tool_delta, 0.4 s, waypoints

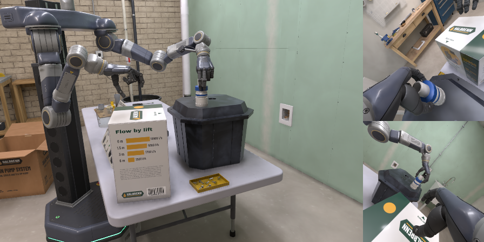R -209 172 1077, 39 91 17, 83 -42 36, 67, tips 15 6 125, 24 88 125, 7 87 125, -10 40 66, -21 39 59. L 87 196 1242, 0 100 0, -1 0 100, 55, tips 16 -12 125, 24 -81 126, 6 -81 126, -10 -41 61, -21 -40 55. Base. Camera 1107, -1 28 96, 100 4 0

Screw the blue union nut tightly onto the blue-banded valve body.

R500500500500500500501t501499499i500500501m499500500r500500500l500500500 L501500500500500521503t501502500i500498500m499498500r500500500l500500501 B500500500
